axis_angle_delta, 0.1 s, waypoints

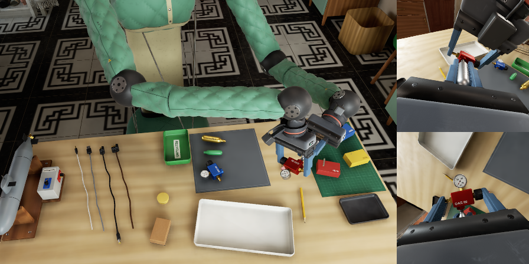R 901 273 130, 28 7 -96, -85 -44 -28, 82. L 885 317 144, 52 -80 -30, -85 -53 -7, 21. Camera 1373 -117 920, -64 15 -76, 24 97 -2

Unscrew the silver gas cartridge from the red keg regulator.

right position: 0.0 0.0 0.0; rotation: -0.81 -0.36 0.47 0.5; gripper: 7.2
left position: -0.1 0.1 0.0; rotation: -0.54 0.78 0.32 16.0; gripper: 0.0
